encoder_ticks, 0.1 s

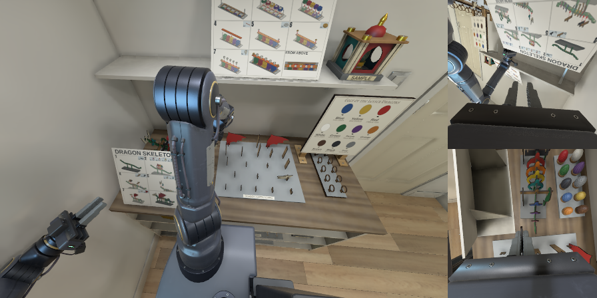R joints 54 -2 -44 110 26 57 68, 92 -552 217, 34 -1 -94, -2 -100 0, 4. L joints -4 78 37 72 45 69 63, 398 -231 271, -56 -82 14, 82 -57 -8, 18. Torso joints 531. Base. Head -86 49. Camera -23 -79 761, 5 -65 -76, -100 -7 0
2657,2024,1543,3302,2341,2692,2823,4,2000,2938,2468,2863,2557,2832,2768,18,531,0,0,2048,1071,2611

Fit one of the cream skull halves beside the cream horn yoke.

2609,2024,1603,3274,2310,2674,2956,0,2000,2938,2468,2863,2557,2832,2768,18,531,0,0,2048,1072,2611
